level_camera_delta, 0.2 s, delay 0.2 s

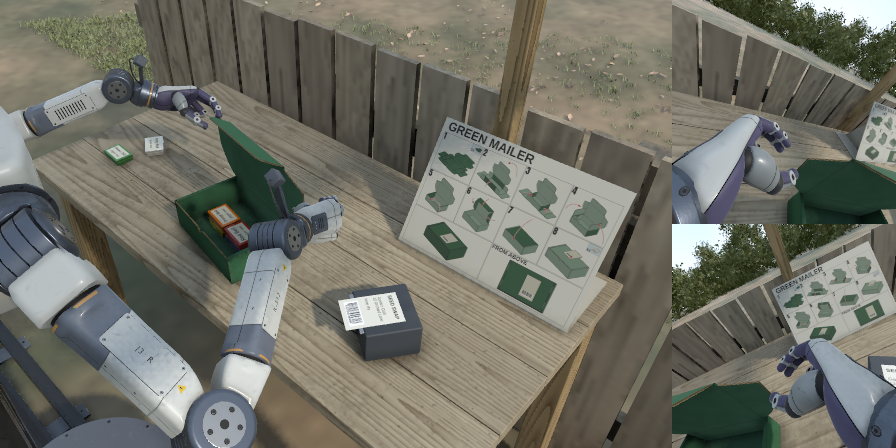R -52 761 967, -24 51 83, 96 0 28, 32, tips 15 23 125, 23 70 125, 6 70 125, -10 40 66, -21 38 59. L -309 761 1311, 72 51 -47, -54 0 -84, 33, tips 15 -23 125, 24 -70 125, 7 -71 125, -10 -40 66, -21 -39 59. Base. Camera 956, 0 64 77, 100 1 0

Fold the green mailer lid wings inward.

R491500513500500500489t500506500i500496500m500495500r500500500l500500500 L509500488500500500489t500494500i500504500m500505500r500500499l501500499
